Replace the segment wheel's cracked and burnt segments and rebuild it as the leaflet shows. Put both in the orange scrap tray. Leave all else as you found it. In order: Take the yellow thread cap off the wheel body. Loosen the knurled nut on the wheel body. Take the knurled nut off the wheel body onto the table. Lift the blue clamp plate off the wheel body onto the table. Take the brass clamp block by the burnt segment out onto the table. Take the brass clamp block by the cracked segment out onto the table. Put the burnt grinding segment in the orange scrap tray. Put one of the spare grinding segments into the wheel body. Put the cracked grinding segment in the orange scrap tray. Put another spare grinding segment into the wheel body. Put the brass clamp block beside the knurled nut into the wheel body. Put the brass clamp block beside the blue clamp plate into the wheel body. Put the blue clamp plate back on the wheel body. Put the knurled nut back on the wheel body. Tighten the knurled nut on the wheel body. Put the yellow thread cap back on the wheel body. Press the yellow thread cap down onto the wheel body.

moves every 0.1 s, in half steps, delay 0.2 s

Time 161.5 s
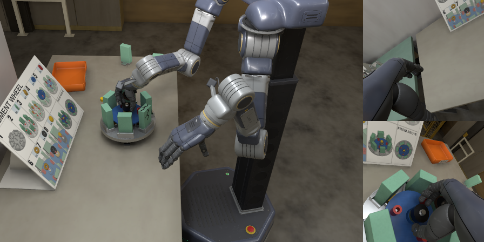C539 R456712529500600499429500570044t515517624i524576625m506576625r490540566l478539559e511691573 L509676428500600500597500522096t515512623i521394624m504394625r487393622l472396602e561690458

Rt500505500i500495500m500495500
R502498502500496500500t500504500i500495500m500495500
R502498502500492500500t500504500i500495500m500501500
R502498502500488500500t500501500i500499500m500499500
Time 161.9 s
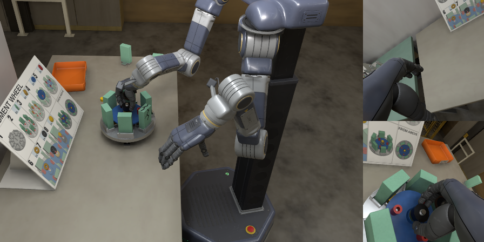C539 R456712529500600500428500569034t515522624i524571626m506571625r490540566l478539559e511691573 L509676428500600500597500522096t515512623i521394624m504394625r487393622l472396602e561690458

R502498502500478500500t500510498i499496499m500495499r500500499l500500499
R502500502500458500500t501516496i499492498m500492498r500500497l501500497
R502500502500436500500
R501500504498414500500t500516496i499491498m500492498r500500497l501501497
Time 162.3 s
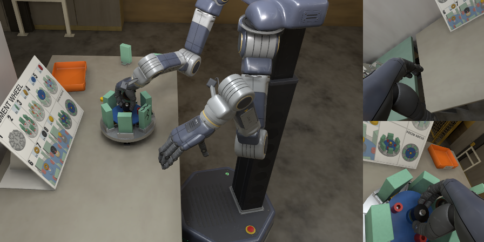C539 R456712529500600500418500558032t516523625i523570626m506570625r490540565l478539559e512692575 L509676428500600500597500522096t515512623i521394624m504394625r487393622l472396602e561690458

R501500504498400500500t500517496m500492497r500500497l501501497
R502500502500396500500t500519495i499490498m500491497
R502500502500396500500t500521494i499489497m499490497r500500497l500500498
R502500502498396500500t500522494i499489497l500500498
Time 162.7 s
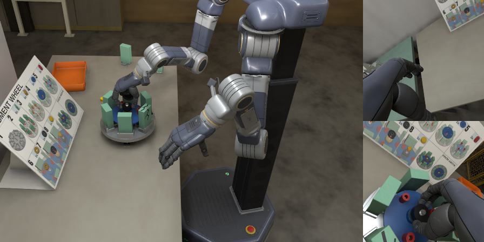C539 R456712529501600500400501494031t516524624i523569625m506570625r490540561l479540555e520697587 L509676428500600500597500522096t515512623i521394624m504394625r487393622l472396602e561690458

R502500502498396500500r500501497l500500498
R499500504498394500500l500501498
R499500504498394500500
R500500502498396500500r499501499
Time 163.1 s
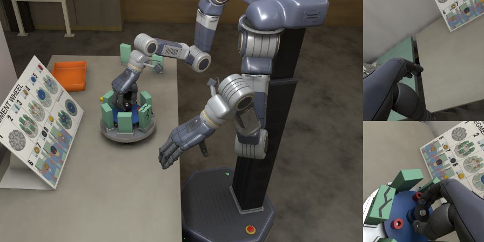C539 R456712529501600501435501424030t515524624i524568625m506569625r490541558l479540552e523698593 L509676428500600500597500522096t515512623i521394624m504394625r487393622l472396602e561690458

R500500502498396500500
R500500502500394500500r500501499l500501499
R500500502500394498500
R500500500500394498500
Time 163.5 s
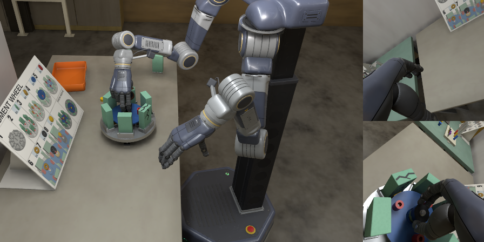C539 R456712529500600500510500400030t516524624i524568625m506569625r490542557l479541551e510694592 L509676428500600500597500522096t515512623i521394624m504394625r487393622l472396602e561690458

R500500500500394498500
R500500500500394498500
R500498498500398498500e432432463
R502498498500406500500t498522494m500491497r499501499e433424477
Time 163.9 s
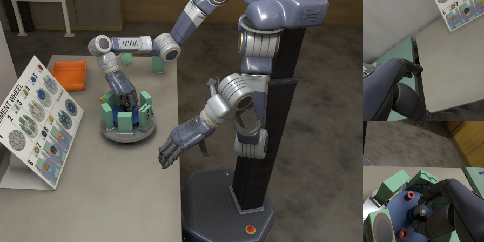C539 R456712529499600500579501439030t516524624i524568625m506569625r490542556l478542551e491683588 L509676428500600500597500522096t515512623i521394624m504394625r487393622l472396602e561690458

R502500498500414500500e435418486
R502500500500444498500e457440489
hold
hold
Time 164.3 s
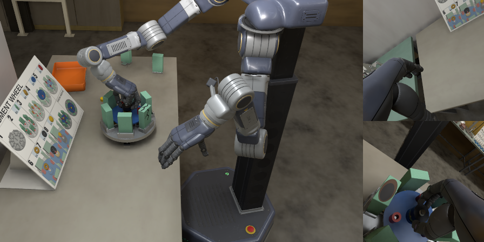C539 R456712529499600500600501502030t517524624i524569625m506569625r490543556l478542551e477667583 L508676428500600500598500522096t515512623i521394624m504394625r487393622l472396602e561690458

hold
R502498500502502500500t498514497i499494499m500494498
R502498498502504500500t500502500i500499500m500499500e495492503
R502498498500506500500t500499500i500501500m500501500e492490507
R502498500500512500500t500498500i500502500m500502500e496496509
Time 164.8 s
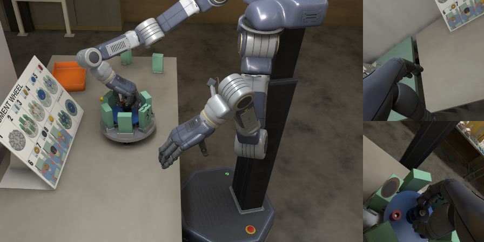C539 R456712529500600500600500505031t516523624i524569625m506569625r490543556l478542551e475665583 L509676428500600500597500522096t515512623i521394624m504394625r487393622l472396602e561690458

R502498500500534500500t500497500i500503500m500503500
R502498502500558500500t500495500i500506500m500505500r500499501l500499501
R501500504500580500500t499496500m500505500r500499502l501497503
R501500504500598500500r500500505l500499504
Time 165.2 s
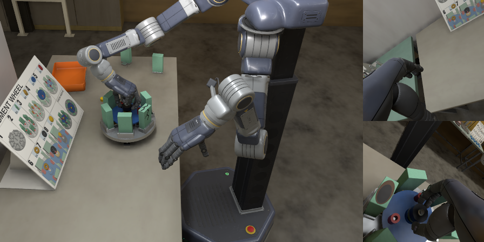C539 R456712528500600500599500485037t516520625i524572626m506572625r490543556l478542551e475665586 L509676428500600500597500522096t515512623i521394624m504394625r487393622l472396602e561690458

R501498504500604500500t499500500r500499504l500499503e556562561
R502498502500606500500r500499506l501499505
R504498501500606500500r500499505l501499504
R502498500500604500500r500499504l501500504
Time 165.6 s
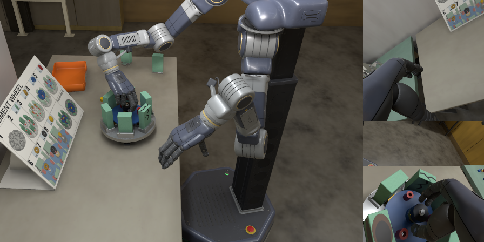C539 R456712529500600501563501422045t515517625i524576626m506576625r490541561l478540555e485678599 L509676428500600500597500522096t515512623i521394624m504394625r487393622l472396602e561690458

R502500502500604500500r500500502
R502500502500606500500r500500501
R502500500500606500500
R504500501500604500500
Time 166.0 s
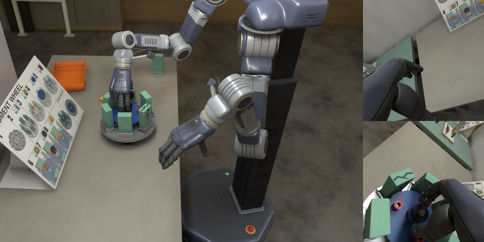C539 R456712529501600501486501401044t515517625i524576626m506576625r490540565l479539559e503691604 L509676428500600500597500522096t515512623i521394624m504394625r487393622l472396602e561690458

R504500501502604500500
R502500500502606500500
R502500500502606500500
R502502500502604500500
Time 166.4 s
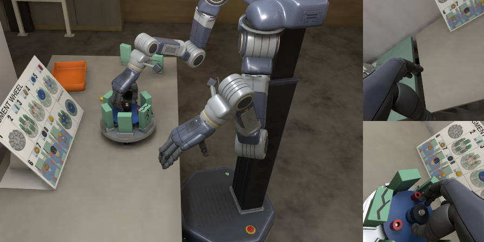C539 R456712529501600500418501442044t515517625i524576626m506576625r490540566l479539559e518696600 L509676428500600500597500522096t515512623i521394624m504394625r487393622l472396602e561690458

R502502500502606500500
R502500500502600500500
R502498500504572501500
R504498501502544498500
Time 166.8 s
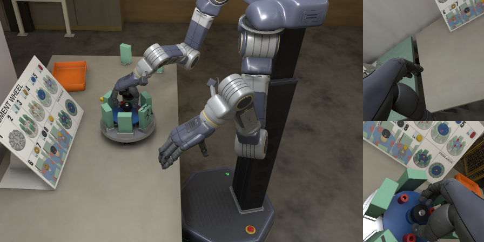C539 R456712529500600498402501519044t515517625i524576626m506576625r490540566l479539559e512695592 L509676428500600500597500522096t515512623i521394624m504394625r487393622l472396602e561690458

R504498501502530498500
R502498502502526500500
R502498502500526500500
R502498500500528500500e517498461
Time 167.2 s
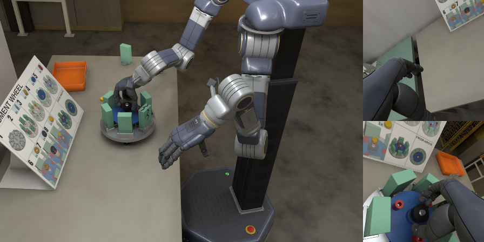C539 R456712529500600500414500551044t515517625i524576626m506576625r490540566l479539559e506691583 L509676428500600500597500522096t515512623i521394624m504394625r487393622l472396602e561690458

R500498500500528500500e542504446
R503502503500522498500e540504455
hold
hold
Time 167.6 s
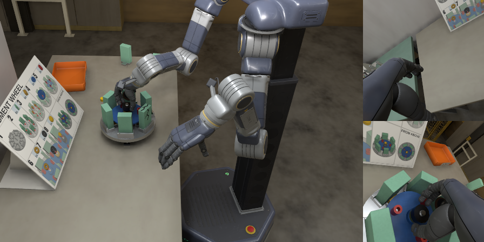C539 R456712528500600499427501568044t515517625i524576626m506576625r490540566l479539559e509691575 L509676428500600500597500522096t515512623i521394624m504394625r487393622l472396602e561690458

hold
hold
Rt500504500i499496500m500497500
R502498500500498500500t500506500i499494500m500495500
